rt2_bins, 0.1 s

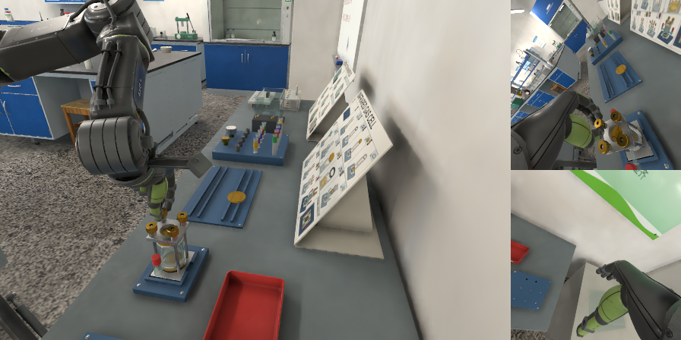R 502 -150 423, 0 0 -100, 100 0 0, 96, tips 15 -12 123, 21 106 124, 4 106 125, -13 107 122, -28 104 102. L 436 271 136, -14 4 -99, 41 -91 -9, 10, tips 14 -34 124, 24 -60 124, 6 -58 125, -10 -42 56, -22 -42 51. Base. Camera 787 -55 467, -38 79 -48, 90 44 1

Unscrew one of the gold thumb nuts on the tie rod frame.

0 128 128 128 128 128 128 0 128 128 128 128 128 128 128 128 128 128 128 128 128 128 128 128 128 128 128 128 133 255 127 133 130 128 126 128 128 126 129 128 128 128 128 128 128 128 128 128
